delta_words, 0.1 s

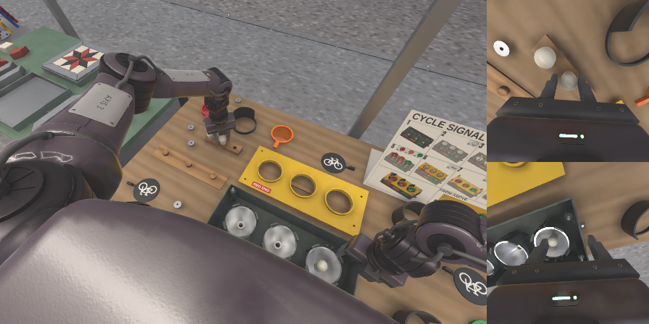R 290 606 66, 0 100 0, 75 0 -66, 78. L -89 699 550, 0 100 0, 96 0 29, 40. Base. Camera 746, 0 85 53, 100 0 0

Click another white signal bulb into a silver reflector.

R right 55 down 10 near 6 cw 12 open 32 L right 1 up 1 tipaway 0 close 16 B500500500
